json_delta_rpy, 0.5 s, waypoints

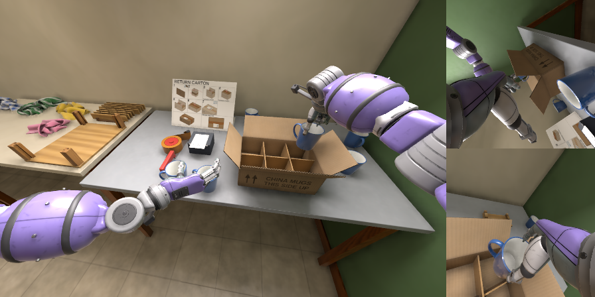R 709 -279 1008, 0 0 -100, 69 -72 0, 54, tips 16 0 125, 15 94 126, 6 45 63, -11 43 56. L 472 128 986, 100 -1 -10, 1 100 -2, 96, tips 15 11 123, 22 -105 124, 4 -105 125, -12 -106 122. Base. Head 7 41. Camera 163 11 1341, 75 10 -66, 13 -99 0

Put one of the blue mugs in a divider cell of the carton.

{"right": {"position": {"x": 0.5, "y": 0.7, "z": -72.7}, "rotation": {"roll": -1.8, "pitch": 2.5, "yaw": -1.5}, "grip": 0.41, "thumb": {"thumb_x": 1.8, "thumb_y": 40.1, "thumb_z": -4.1}, "index": {"index_x": 2.3, "index_y": -37.5, "index_z": -1.6}, "middle": {"middle_x": 0.0, "middle_y": -0.4, "middle_z": 0.0}, "ring": {"ring_x": 0.5, "ring_y": -0.4, "ring_z": 0.0}}, "left": {"position": {"x": -0.2, "y": 0.4, "z": 0.0}, "thumb": {"thumb_x": -0.1, "thumb_y": 0.0, "thumb_z": 0.0}, "index": {"index_x": 0.0, "index_y": 0.5, "index_z": 0.5}, "middle": {"middle_x": 0.0, "middle_y": 0.2, "middle_z": 0.0}, "ring": {"ring_x": 0.3, "ring_y": -0.7, "ring_z": 0.0}}, "base": {"forward": -0.1, "left": 0.1, "turn_left": 0.0}}
